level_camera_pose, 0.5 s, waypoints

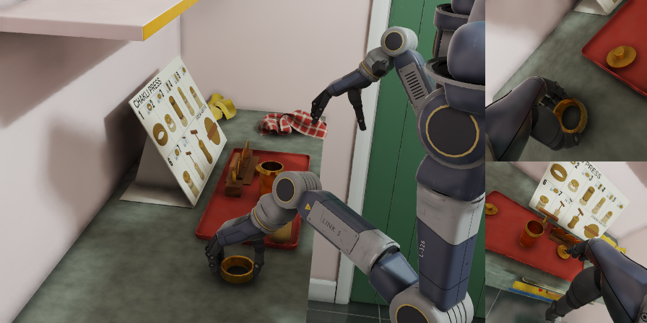R 249 509 1283, 0 100 0, -95 0 33, 96, tips 15 -12 123, 21 106 124, 4 106 125, -13 107 122, -28 104 102. L 10 684 933, 0 100 0, 93 0 -37, 61, tips 15 -9 124, 21 -84 125, 4 -85 125, -13 -78 122, -28 -81 109. Base. Camera 1511, 1 44 90, 100 -3 0
R562627571500600500405500533096t500500500i500500500m500500500r500500500l500500500 L503671483500600500593500463061t500500500i500500500m500500500r500500500l500500500 B500500500

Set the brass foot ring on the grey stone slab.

L503673484500600499593500464048t500501500i500499500m500499500r500499500l500499500
